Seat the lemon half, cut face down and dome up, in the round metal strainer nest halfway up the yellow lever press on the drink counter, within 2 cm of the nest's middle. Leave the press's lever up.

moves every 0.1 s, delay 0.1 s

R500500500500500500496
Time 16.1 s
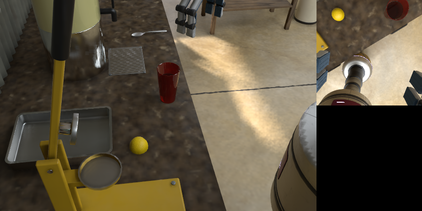C543 R529600436500600500562500579120e584504385

R496507498500497501500
R490518495500492503493
R483530492500486505500
R480536491500483507494
R478539490501482507500
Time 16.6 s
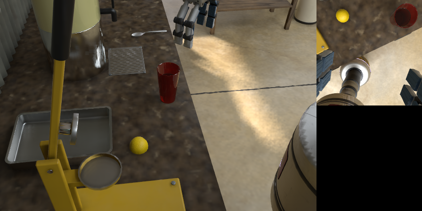C543 R525606435497600500554502584112e582505386

R479539490501482507493
R479539489501482507500
R478540489500482508493
R479540490500482508500
R479540490500482508494
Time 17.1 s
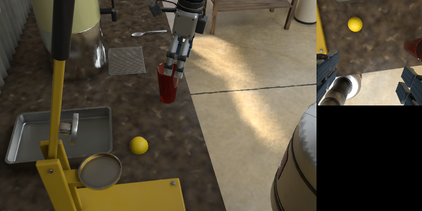C543 R515625430486599498526506596100e574511390

R479540490501481508500
R479540489500481508497
R479540489500482508500
R479540490500482508500
R479541490501482508500
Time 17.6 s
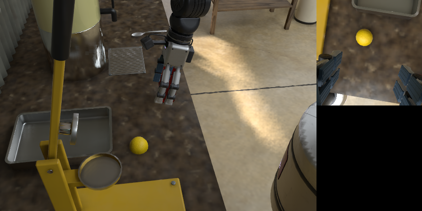C543 R504646424474596491492507599092e563521397

R480541490501481508500
R481540489500482508500
R480541489500481508500
R480540489500482508500
R481540490501482508500
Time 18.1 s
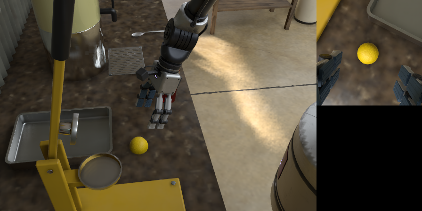C543 R494666419467593483461503592092e552536403

R484535491500487506500
R488529493500493503500
R492518496
R495508498
R498501500500500501500
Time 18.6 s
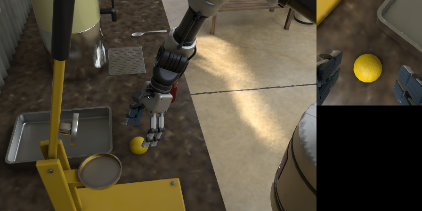C543 R488680416465591478447501585092e545550407

hold
hold
R496509497500500500495
R493517495500500500492
R493521494
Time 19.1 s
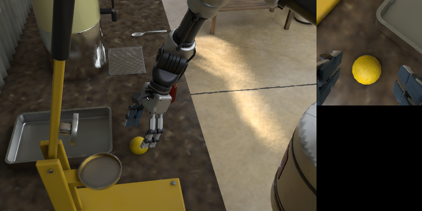C543 R487682415464591478447500585089e544552407

R494515496501500501464
R497508498
R498504499500500500500
hold
hold
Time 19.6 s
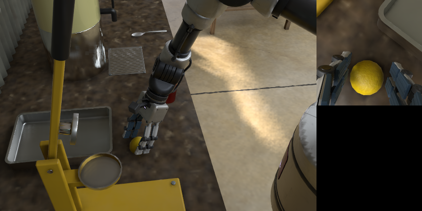C543 R485688414464591478447500585061e541557406

hold
hold
R500500500
R500495500
R500486499500500500494
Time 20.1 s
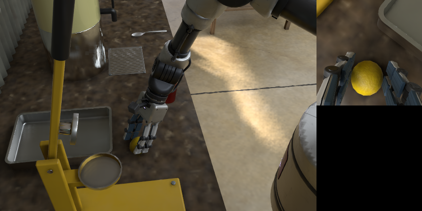C543 R485688414464591478447500585054e541558406

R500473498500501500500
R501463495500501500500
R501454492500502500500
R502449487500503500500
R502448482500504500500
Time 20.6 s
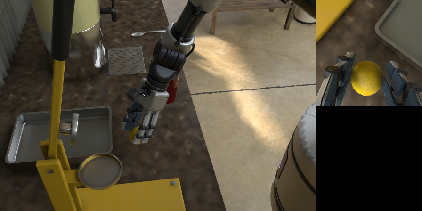C543 R485672412463591479449500586053e545546403

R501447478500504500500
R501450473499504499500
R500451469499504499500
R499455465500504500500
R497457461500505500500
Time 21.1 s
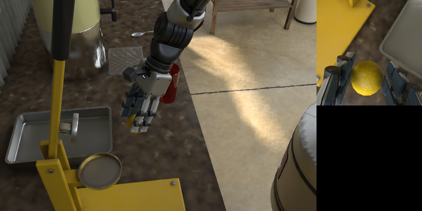C543 R486650401462591481455500589053e553526390

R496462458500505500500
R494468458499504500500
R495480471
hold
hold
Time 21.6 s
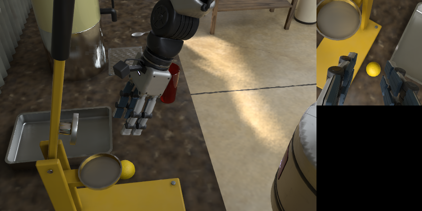C543 R484632383461591484462499592048e561514376

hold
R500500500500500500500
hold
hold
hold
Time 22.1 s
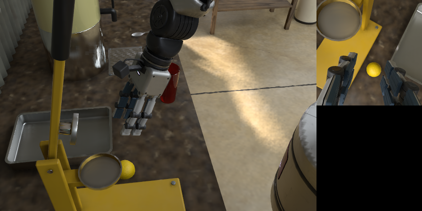C543 R483633383461591484461500592048e561514376

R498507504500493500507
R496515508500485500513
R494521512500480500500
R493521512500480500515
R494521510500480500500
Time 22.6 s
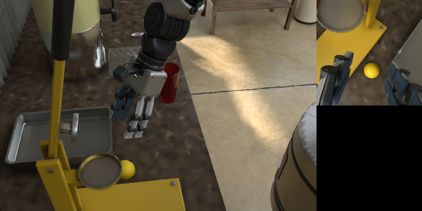C543 R482638386465591477445500583063e557518380

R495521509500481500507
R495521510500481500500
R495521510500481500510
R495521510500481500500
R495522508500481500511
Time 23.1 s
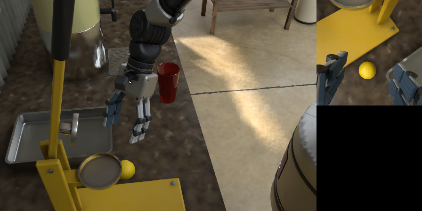C543 R479648391474591466421500561080e548529388

R495522508500480500500
R495522508500481500508
R496522507500481501500
R496523506500481501500
R497523505500480500500
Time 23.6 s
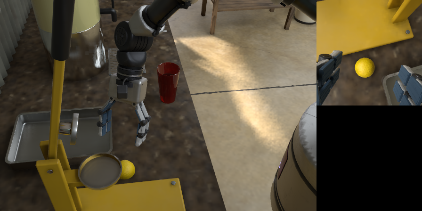C543 R477659394487591460405500532092e541543394

R497523504501481500500
R497524502501481500500
R498524501500481500500
R499524500500481500500
R499524498500482501500
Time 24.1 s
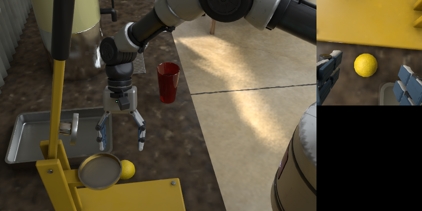C543 R476670396501591458400501499092e535560396

R500523495500485501500
R500522494500489500500
R500514496
R500506498
hold
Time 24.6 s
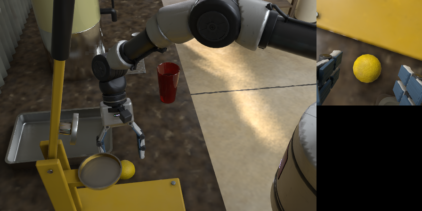C543 R476680394509591459402500480092e531573394

hold
hold
R501510496500500500495
R502519491500499501492
R503523489
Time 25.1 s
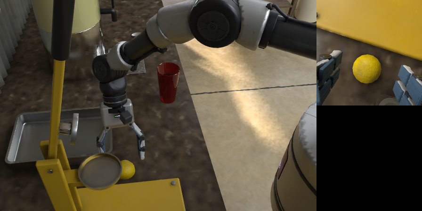C543 R476681393509591459402500480090e531573394

R501517492500500500460
R501509496
R501505497
hold
hold
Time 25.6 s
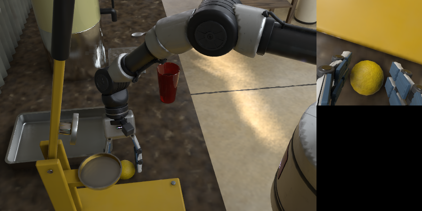C543 R477688390509591459402500480061e530577393

hold
hold
hold
R500490500
R500479500
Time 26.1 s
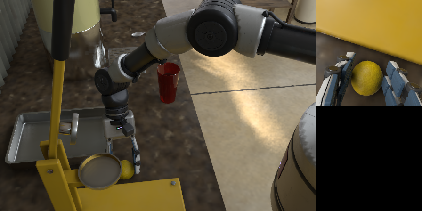C543 R477688390509591459402500480053e530577393

R500469499500503501493
R501467498500508500504
R501466498500513500500
R501466497500517499500
R502466496500520500500
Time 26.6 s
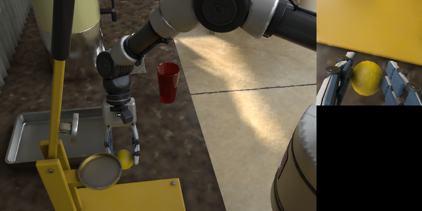C543 R477673389503591458400499492053e532563392

R503466495500521499500
R503466495500520499500
R503467494500520499500
R503468493500520500500
R503467491499520500500
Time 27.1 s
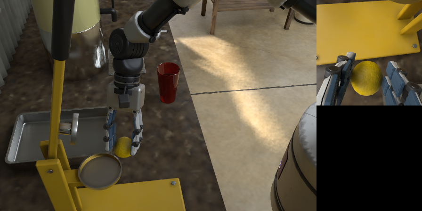C543 R478657387489591460403500526053e539544390

R503467490499520500500
R503468489500520500500
R503469487500520500500
R503469485500520499500
R502470483500520499500
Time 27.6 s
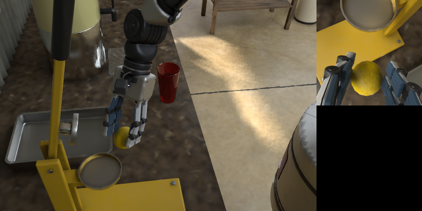C543 R480642381476591466418499557053e549527384

R501472481500520500500
R499474479500520500500
R498477476500521500500
R494482473500520500500
R490488471499520500500
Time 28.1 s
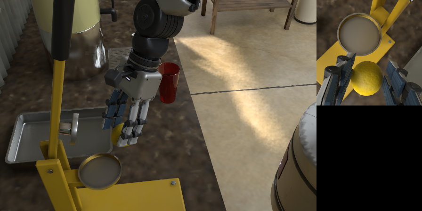C543 R480630373467591475439500579053e559515374

R486496471499520500500
R483502472499519500500
R481509474500513500500
R481513477
R483515482
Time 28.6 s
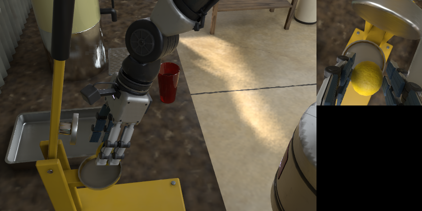C543 R472629358460591486467500594053e558514364

R488513487
R494507493
R498502497
hold
hold
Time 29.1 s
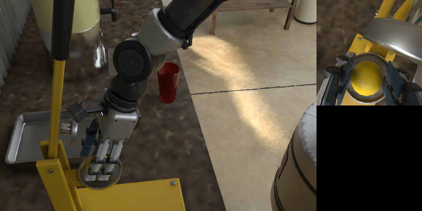C543 R468633354460591486467500594053e553518361

R500506502
R500511502
R501512502
R500509501
hold
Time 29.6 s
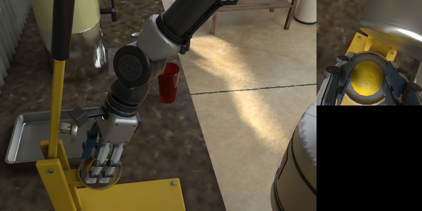C543 R468637354460591486467500594053e551520361

R500502500
hold
hold
R500501500500500500510
R500501500500500500506
hold
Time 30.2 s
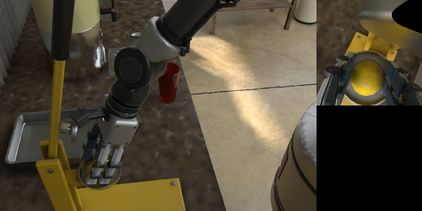C543 R468638354460591486467500594055e551520361

R501500499
R502494500
R504483501
R511472503
R521466507
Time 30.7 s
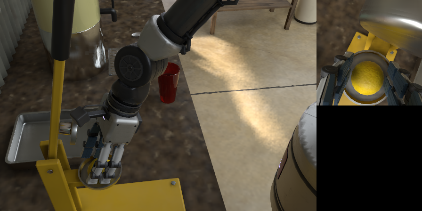C543 R468636354460591486467500594059e552519361

R533467512500500500540
R542471515500500500540
R545479516500500499540
R540486514500500499540
R528493510500500499540
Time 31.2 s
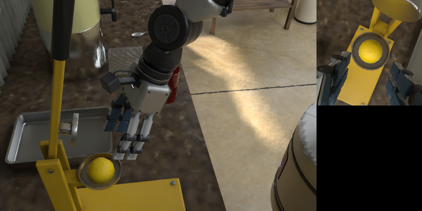C543 R484621360460590486467500594071e570507363

R514498505500500499540
hold
hold
hold
hold
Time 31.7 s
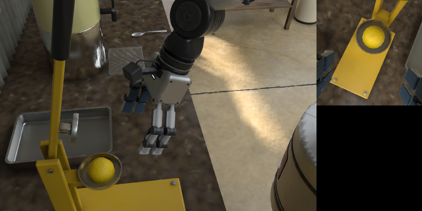C543 R491619362460591486467500594113e576504364

hold
hold
hold
hold
hold
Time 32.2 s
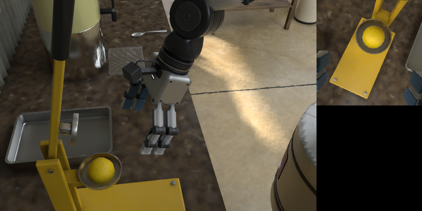C543 R491619362461591486467500594119e576504364

hold
hold
hold
hold
hold
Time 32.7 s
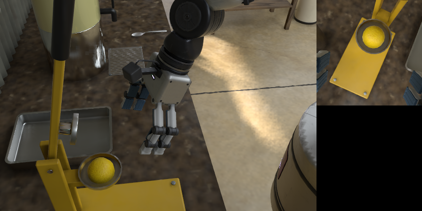C543 R491619362461591486467500594119e576504364

done
